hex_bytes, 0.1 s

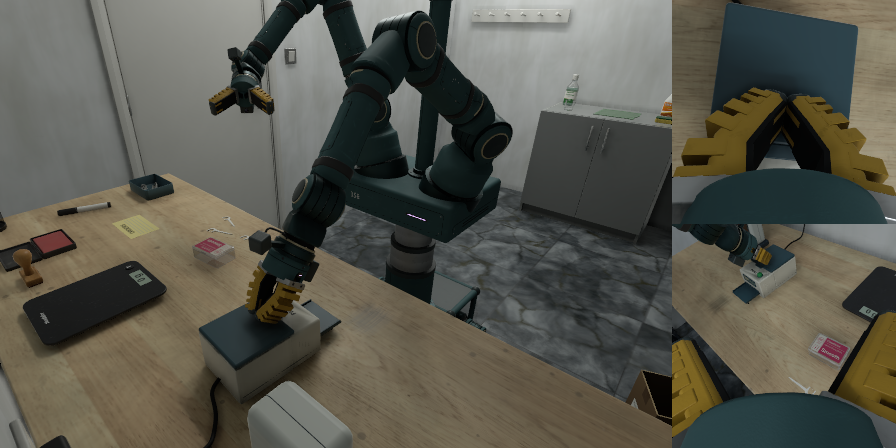R -220 196 951, 6 36 -93, -100 0 -7, 87. L -117 416 501, -46 78 -43, -69 0 73, 0. Camera 511, 0 46 89, 100 0 0

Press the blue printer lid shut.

8008007FF80080080000A7FF8007F8800800800FEB
